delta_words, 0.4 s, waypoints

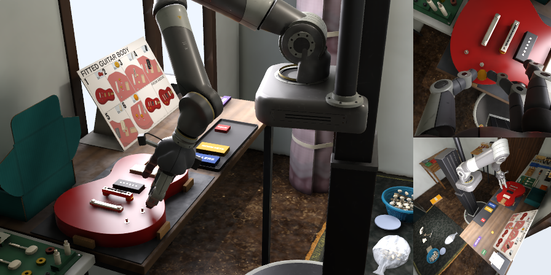R -159 759 1195, -47 88 1, 3 0 100, 20, tips 0 -23 175, 30 96 176, 0 20 177, -30 96 176. Base. Camera 855, -1 45 89, 100 3 0

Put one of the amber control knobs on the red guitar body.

R down 3 tipaway 0 close 15t500510497i500500500m500487495r500500500 B500500500
